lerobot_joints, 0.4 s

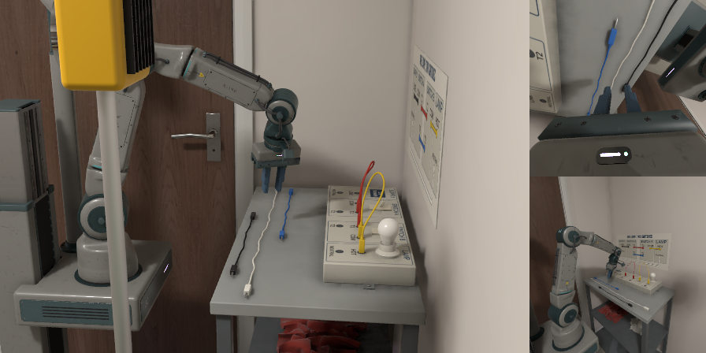R joints -13 9 -8 106 18 72 63, 458 105 972, -13 27 -96, -90 -43 0, 24. Torso joints 381. Base. Camera 595 -1491 1482, -9 95 -29, 100 10 0
{"j1.pos": -13.2, "j2.pos": 9.0, "j3.pos": -7.9, "j4.pos": 106.4, "j5.pos": 18.2, "j6.pos": 71.8, "j7.pos": 62.8, "grip.pos": 22, "t1.pos": 381.0, "forward.pos": 0.0, "left.pos": 0.0, "turn_left.pos": 0.0}

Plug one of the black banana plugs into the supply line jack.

{"j1.pos": -10.8, "j2.pos": 6.2, "j3.pos": -8.4, "j4.pos": 117.2, "j5.pos": 33.4, "j6.pos": 66.5, "j7.pos": 63.1, "grip.pos": 22, "t1.pos": 381.0, "forward.pos": 0.0, "left.pos": 0.0, "turn_left.pos": 0.0}
